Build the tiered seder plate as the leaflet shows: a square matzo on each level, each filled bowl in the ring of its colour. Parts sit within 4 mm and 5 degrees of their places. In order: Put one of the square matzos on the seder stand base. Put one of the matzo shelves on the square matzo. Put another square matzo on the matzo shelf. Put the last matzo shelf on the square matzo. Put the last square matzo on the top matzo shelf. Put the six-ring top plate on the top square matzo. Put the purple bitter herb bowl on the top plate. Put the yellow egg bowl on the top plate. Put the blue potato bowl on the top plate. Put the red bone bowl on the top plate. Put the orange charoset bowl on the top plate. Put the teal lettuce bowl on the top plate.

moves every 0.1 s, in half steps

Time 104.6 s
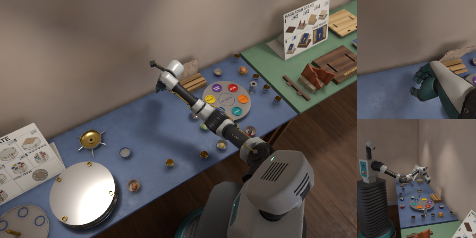C559 R476774460460587471504533594017t515531624i521562625m504563626r488564621l473565609e548750394

R551482559526474496500
R560480567529468493500
R563476567532466490500
R563476567533468492500
R560476564533470492500
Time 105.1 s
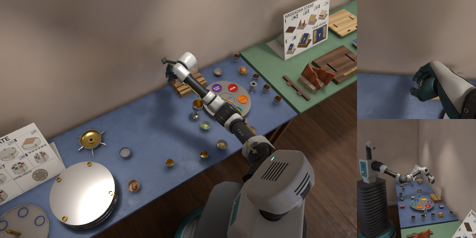C559 R490770478472595485479509597017t515531624i521562625m504563626r488564621l473565609e559745401

R561478561532472490500
R559480560532476490500
R556484560533478492500
R554486559533480492500
R552490561533482492500
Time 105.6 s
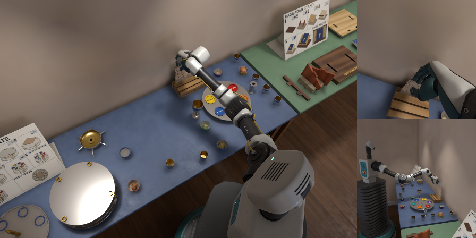C559 R505766496481598507458485589017t515531624i521562625m504563626r488564621l473565609e570740405

R545494556530486494500
R539496549529488496500
R527496535521492497500
R517496522514494498500
R510496508
